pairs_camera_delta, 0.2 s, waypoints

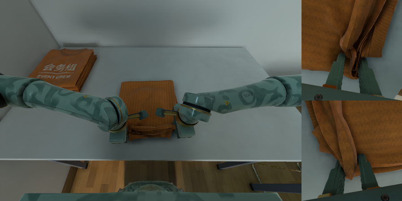R 104 113 488, -7 46 88, -8 -88 46, 22. L -106 128 478, -1 46 89, 6 88 -46, 23. Base. Head 0 54. Camera 481, 0 -58 -81

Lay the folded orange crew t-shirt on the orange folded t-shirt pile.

R: position x=+0 y=+1 z=+5 rotation rx=-0.5 ry=+0.3 rz=-0.1 grip=-5 | L: position x=+0 y=+0 z=+4 rotation rx=-0.4 ry=-0.1 rz=-0.1 grip=-6 | base forward=+0 left=+0 turn_left=+0.0 | head pan=+0.7 tilt=-0.7
